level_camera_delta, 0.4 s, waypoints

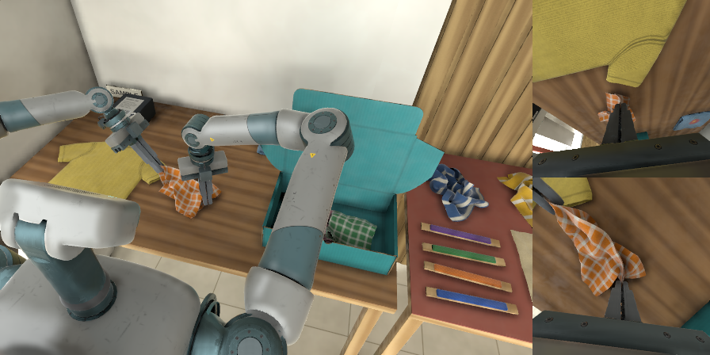R -152 813 720, 0 100 0, 95 0 31, 3. L -308 769 809, 55 82 -18, 34 -2 94, 2. Base. Camera 840, 2 70 71, 100 -3 0

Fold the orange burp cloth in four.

R508465495500483500502 L500485488503497510498 B500500500
